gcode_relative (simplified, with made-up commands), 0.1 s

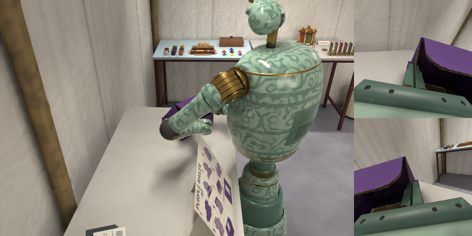R 491 -90 136, 99 1 -12, 1 -100 -3, 2. L 483 139 134, 99 6 -13, 6 -100 3, 2. Base. Camera -644 1021 982, 68 -53 -51, -63 -78 -3

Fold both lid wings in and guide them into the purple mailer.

T1 G91 G1 X-0.7 Y0.1 Z-1.3 A0.1 B-0.5 C0.1 S0.0
T2 G91 G1 X-0.6 Y0.1 Z-1.1 A0.2 B-0.7 C-0.1 S0.0
